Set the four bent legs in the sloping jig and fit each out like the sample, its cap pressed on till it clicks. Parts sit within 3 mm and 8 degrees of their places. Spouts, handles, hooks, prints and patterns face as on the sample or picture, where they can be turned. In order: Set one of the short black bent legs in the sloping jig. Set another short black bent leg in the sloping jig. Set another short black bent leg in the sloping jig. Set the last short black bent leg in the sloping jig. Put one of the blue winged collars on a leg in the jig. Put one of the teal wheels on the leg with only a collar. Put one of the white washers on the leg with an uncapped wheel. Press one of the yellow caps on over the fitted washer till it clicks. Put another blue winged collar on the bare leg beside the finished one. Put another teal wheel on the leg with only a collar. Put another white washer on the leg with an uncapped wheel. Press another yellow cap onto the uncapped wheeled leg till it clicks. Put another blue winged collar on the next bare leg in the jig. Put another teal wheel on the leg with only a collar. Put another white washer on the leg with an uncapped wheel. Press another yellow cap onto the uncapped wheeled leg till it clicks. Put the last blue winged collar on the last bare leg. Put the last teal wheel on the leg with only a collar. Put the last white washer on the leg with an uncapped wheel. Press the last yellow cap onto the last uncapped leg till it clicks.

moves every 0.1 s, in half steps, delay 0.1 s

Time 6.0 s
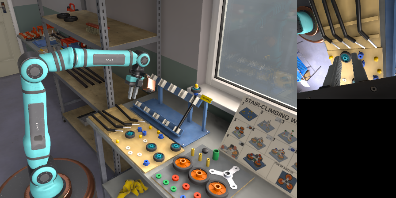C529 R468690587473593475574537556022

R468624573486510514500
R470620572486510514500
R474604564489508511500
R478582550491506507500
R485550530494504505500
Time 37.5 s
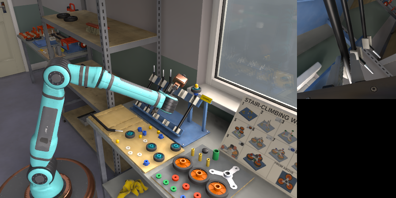C529 R515688601493529595416446511014

hold
R505510503
R512520509
R517532512
R517534515
R517532515
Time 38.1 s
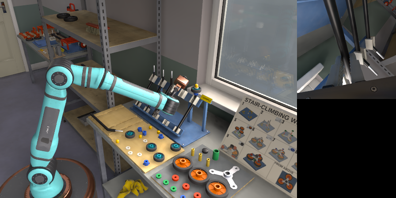C529 R518693603493529595417446511014

R517530515
R515524509500502500500
R509516505
hold
hold
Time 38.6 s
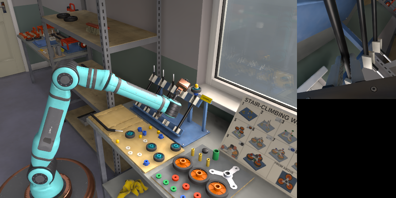C529 R520698606493529595416446510014

hold
R500498497499502498510
R500498497499502498508
hold
R497496500500500500500
R498494497
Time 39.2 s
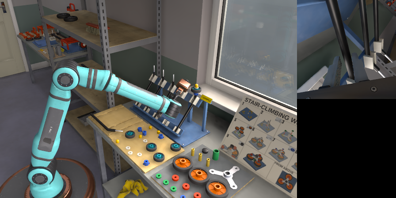C529 R521698605494530595416447511022

R497488477
R495482455
R477472439497504502500
R455468439491510505500
R440478456483518511500
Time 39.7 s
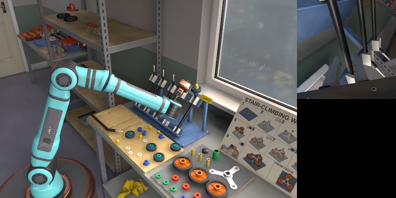C529 R519696598494530595417446512022

R434492478474524515500
R437510494469530519500
R438516503466532522500
R438518503466532522500
R438518503466532522500
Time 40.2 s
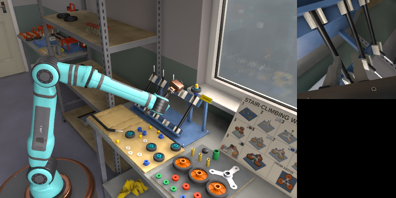C529 R507696595506547588428441536022

R438520503466532522500
R437518501466532522500
R437518501466534522500
R437518501466534522500
R434518501466534522500
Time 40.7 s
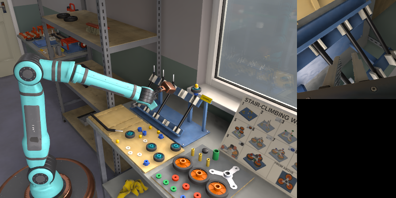C529 R495700595515567572449443564022

R434518501466532522500
R434516501466532522500
R434516501466532522500
R434516501465532520500
R433516499466532522500
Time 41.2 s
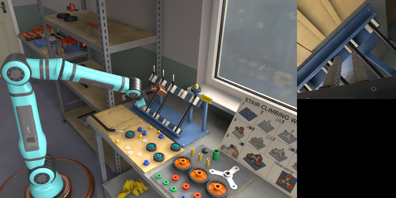C529 R482704595518585550474454585022

R433516499466532522500
R433516499466532522500
R430514499466532522500
R430514499466534522500
R430512499466534522500
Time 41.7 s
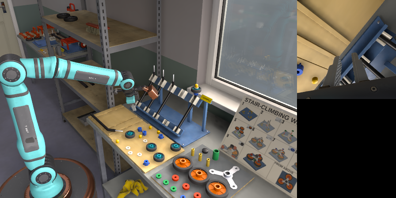C529 R469708595513596526500474597022

R430514499466534522500
R429512500467532523500
R427512501467532523500
R427512501466532524500
R429512500466532524500
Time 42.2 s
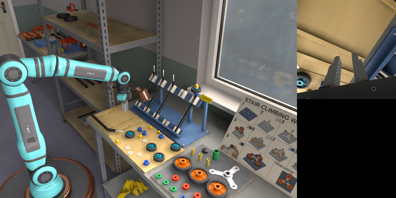C529 R455711595501600501525499597022

R427512501466532524500
R427510501467532523500
R426510502467532523500
R426508502467532523500
R427508504466532524500
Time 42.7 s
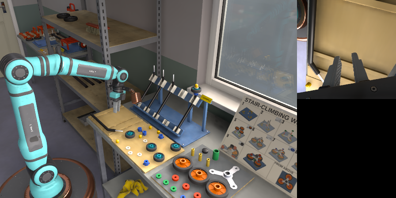C529 R441714595483597480545526586022

R427508504466532524500
R427508504466532524500
R425508505467532523500
R425508505469534525500
R427506507470532523500
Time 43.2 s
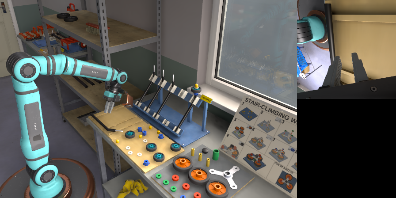C529 R427716596463586464556551565022

R437506507473528521500
R451504505478522517500
R468502505486514511500
hold
hold
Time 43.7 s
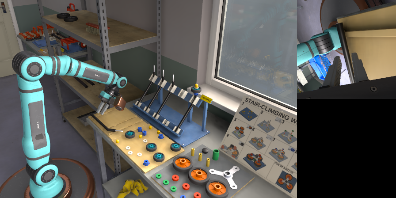C529 R416717597447574459558567546022

hold
R497498500
hold
R492506496
R483520491502500499500
R475532484503502498500
R471538479
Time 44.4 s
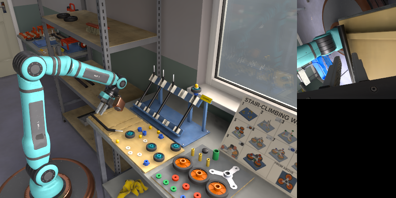C529 R415719596446574459558568545022

R474532483
R479524486
R487512493
hold
R496502498499500498478
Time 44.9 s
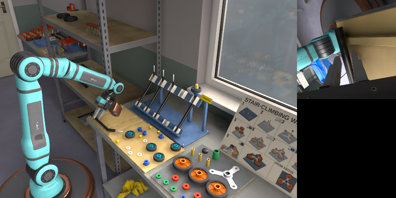C529 R411724593447575460559567546022

hold
hold
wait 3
R499478498
R503456498502498499500
R518436494508490494500
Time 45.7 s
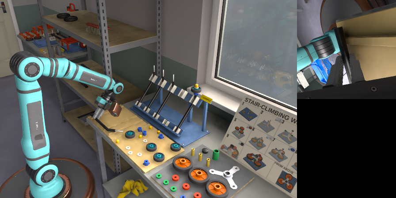C529 R411723593447575460559567545014

R535432490515482490500
R552440485523474484500
R562450482526468482500
R568460480530466479500
R569464481530466479500
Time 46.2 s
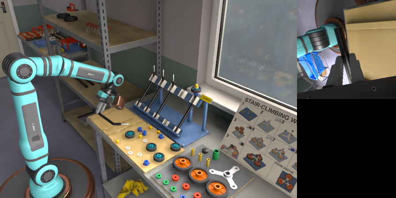C529 R419712591459583463556555562014

R570468483531466478500
R573468483531466478500
R574470485531464478500
R574472485531464478500
R574474485530466477500
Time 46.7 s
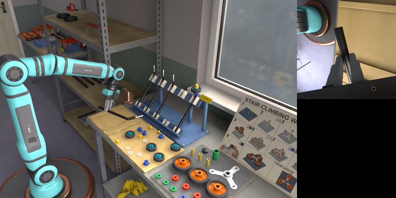C529 R434706587478594475544532584014

R574474485531466478500
R576476486531466478500
R576476486531466478500
R576478486531466478500
R576480486531466478500
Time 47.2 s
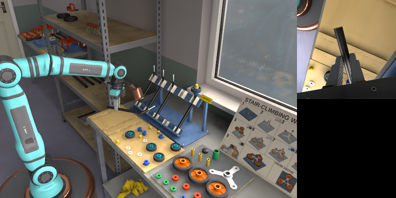C529 R450701584495600494524507597014

R577484488531466478500
R577486488531466478500
R577486488533466477500
R577488488533466477500
R577488491533466477500
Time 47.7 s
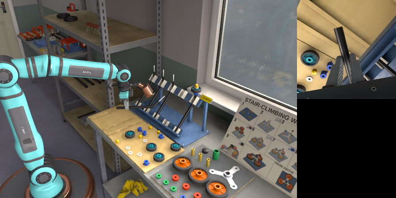C529 R465699582508598516499484599014

R577492491531466478500
R577492491531466478500
R575494489532466480500
R575494489532466480500
R573496489532466480500
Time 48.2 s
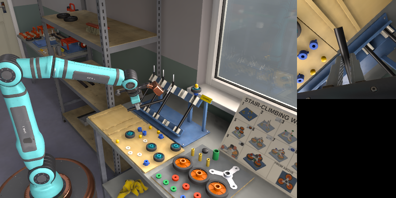C529 R481698580514591540472465589014

R573498489532468480500
R571500490532468480500
R572500492532466480500
R571502493531466478500
R569504491531466478500
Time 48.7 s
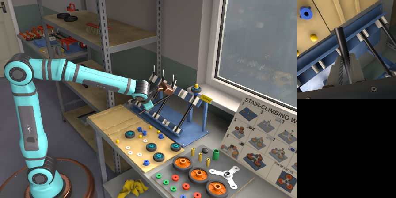C529 R496698579513577562447453570014

R568506490532466480500
R568506490532466480500
R568508490532466480500
R567508491532466480500
R561510490531466481500
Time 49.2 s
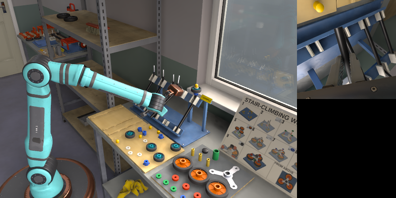C529 R510700577506560579426449544014

R552508492526470485500
R542508492521476488500
R525502496
hold
R500496500503498498500
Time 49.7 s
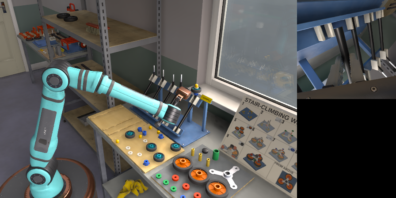C529 R520702575496547588416451522014

R497496500
hold
hold
R504510505
R510522510501498502500
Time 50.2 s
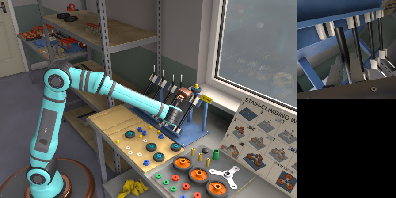C529 R520702575496547588415452522014

R515532513
R518536516
R517532515
R515530516
R513524510
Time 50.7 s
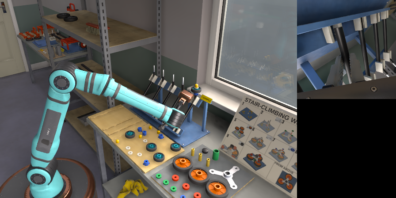C529 R523709578494546588415451520014

R509516505
hold
hold
hold
R499498498499502498510
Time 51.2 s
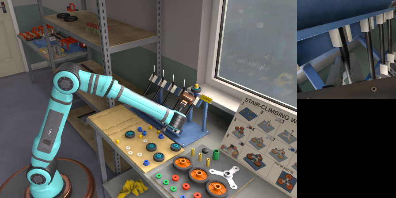C529 R525712580494546589415451520014

R500498500499502498508
R499498498
hold
R499490488
R498480468
R489468450498502501500
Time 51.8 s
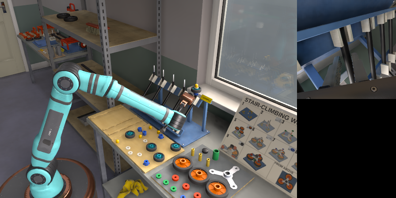C529 R525711579495546588415451521022

R470458439497506502500
R456460448492514509514
R454474465486524514500
R459492484482532519500
R464504493479536522500
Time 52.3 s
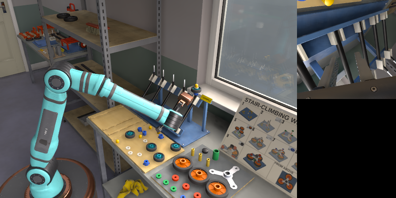C529 R519705569500550586420448530036

R465510497479538522500
R465510497477538523500
R466512499476540521500
R465510497476540521500
R465510497478540520500
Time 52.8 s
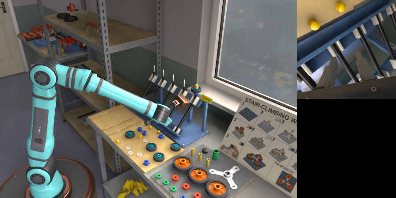C529 R513708568513564576441443557036

R462510497479538522500
R465510497479538522500
R463512496477540523500
R462510497476540521500
R462510497476540521500
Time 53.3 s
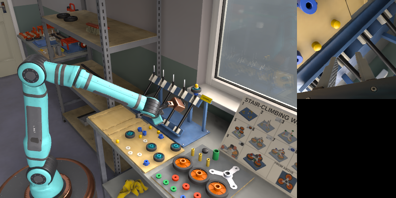C529 R506711568520577561469446578036

R461510495476538521500
R462510497477538523500
R461510495477538523500
R459508496477538523500
R459510496476540521500
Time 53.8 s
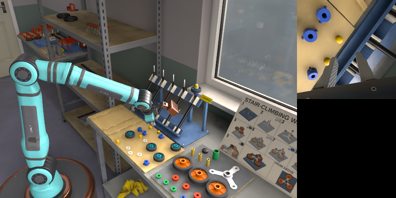C529 R498713567521588542500458591036

R459508496476540521500
R458508495478540520500
R458508495479538522500
R456508496477538523500
R458508498477538523500
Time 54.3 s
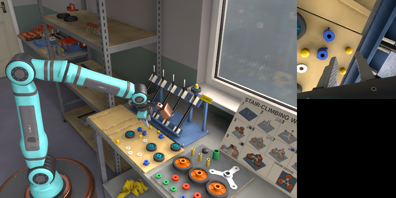C529 R490716566516596522530474592036

R456508496477540523500
R456508496477540523500
R459506496480536520500
R466504499484528518500
R473502498487520513500
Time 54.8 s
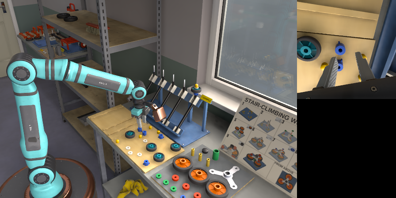C529 R482718565504600504556494582036

hold
hold
hold
hold
R499510498500498500500
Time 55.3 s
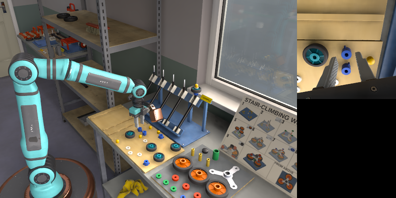C529 R480718565500600500562500579036

R500524497500494500500
R500536497
R499538498
R499530498
R497520500
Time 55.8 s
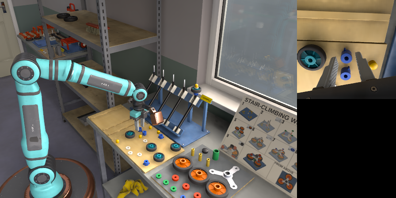C529 R480724565500600500560500580036

hold
hold
hold
R500498500500500500474
hold
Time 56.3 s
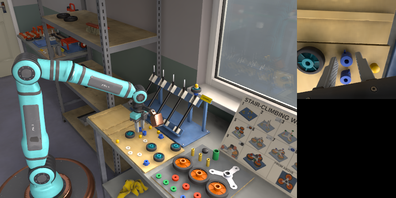C529 R480726565500600500560500580031

hold
R497498500
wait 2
R497476500
R498452504
R506420523502502499500
